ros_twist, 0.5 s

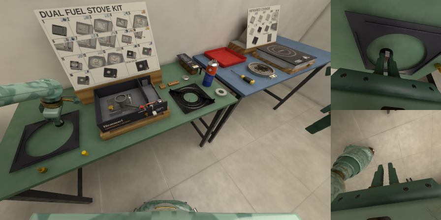R 328 -429 258, 0 -1 -100, 34 -94 1, 14. L 491 545 54, -15 38 -91, -94 -35 0, 10. Base. Head 0 50. Camera 153 0 545, 64 0 -76, 0 -100 0

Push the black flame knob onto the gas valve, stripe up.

right_twist: {linear: {x: 0.000, y: 0.000, z: 0.000}, angular: {x: 0.00, y: 0.00, z: 0.00}}
right_gripper: {position: 0.014}
left_twist: {linear: {x: 0.000, y: 0.000, z: 0.006}, angular: {x: 0.00, y: 0.00, z: 0.00}}
left_gripper: {position: 0.000}
cmd_vel: {linear: {x: 0.000, y: 0.000}, angular: {z: 0.000}}
head: {pan: 0.00, tilt: 0.00}
